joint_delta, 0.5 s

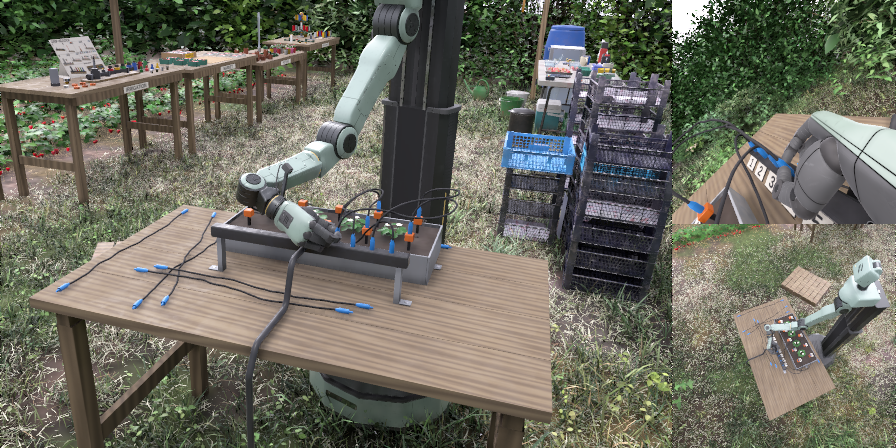R joints 4 33 51 66 -100 -24, 589 186 915, -68 59 -44, 68 73 -7, 0, tips 22 43 128, 25 66 131, 8 54 76, -13 52 67. Torso joints 685. Base. Camera 1693 988 1507, -74 -55 -38, -60 80 3

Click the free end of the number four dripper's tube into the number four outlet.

R502504481497505485501t505523487i505478485m500500500r500500500 B500500500
